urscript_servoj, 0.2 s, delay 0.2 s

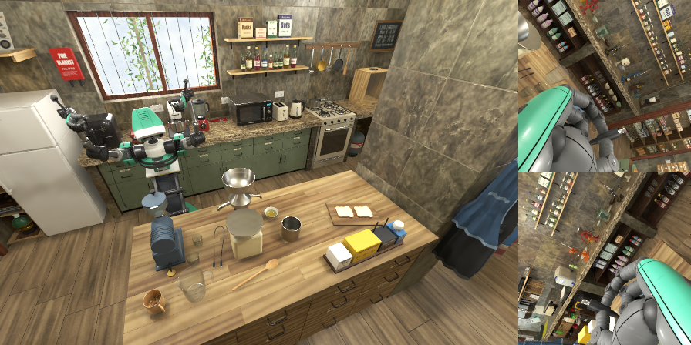R joints 128 22 -19 52 58 -87 99, 547 -206 720, 43 90 5, 87 -40 -29, 0, tips 18 35 106, 19 56 108, 7 45 63, -10 44 56, -22 42 51. L joints 124 24 -10 77 57 -106 113, 419 195 718, 42 -91 4, -87 -39 29, 1, tips 18 -35 106, 20 -56 108, 6 -46 63, -10 -44 56, -23 -42 51. Torso joints 235. Base. Camera 1841 225 1155, -75 30 -58, 37 93 0
servoj([2.2265, 0.3873, -0.3327, 0.9011, 1.0079, -1.5156, 1.7357]) # right
rq_move(254) # right
set_thumb([0.018, 0.035, 0.106]) # right
set_index([0.019, 0.056, 0.108]) # right
set_middle([0.007, 0.045, 0.063]) # right
set_ring([-0.010, 0.044, 0.056]) # right
set_little([-0.022, 0.042, 0.051]) # right
servoj([2.1726, 0.4190, -0.1697, 1.3401, 0.9959, -1.8440, 1.9741]) # left
rq_move(253) # left
set_thumb([0.018, -0.035, 0.106]) # left
set_index([0.020, -0.056, 0.108]) # left
set_middle([0.006, -0.046, 0.063]) # left
set_ring([-0.010, -0.044, 0.056]) # left
set_little([-0.023, -0.042, 0.051]) # left
set_torso([0.235])
set_base([0.000, 0.000, 0.0000])

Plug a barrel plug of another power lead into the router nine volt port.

rq_move(255) # right
set_thumb([0.020, 0.044, 0.102]) # right
set_index([0.021, 0.048, 0.103]) # right
set_ring([-0.010, 0.043, 0.055]) # right
rq_move(255) # left
set_thumb([0.020, -0.044, 0.102]) # left
set_index([0.021, -0.047, 0.103]) # left
set_little([-0.022, -0.042, 0.051]) # left
set_base([0.000, 0.000, 0.0003])
